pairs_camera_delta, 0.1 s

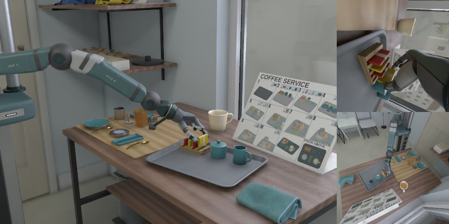R 125 96 1471, 61 72 -33, 64 -21 74, 33, tips 16 13 124, 14 77 125, 6 45 63. Base. Camera 586, -2 -96 -29

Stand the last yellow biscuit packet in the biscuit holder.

position x=-1 y=+1 z=+1 grip=-15 thumb thumb_x=+1 thumb_y=+12 thumb_z=-1 index index_x=+1 index_y=-11 index_z=-1 middle middle_x=+0 middle_y=+0 middle_z=+0 | base forward=+0 left=+0 turn_left=+0.0
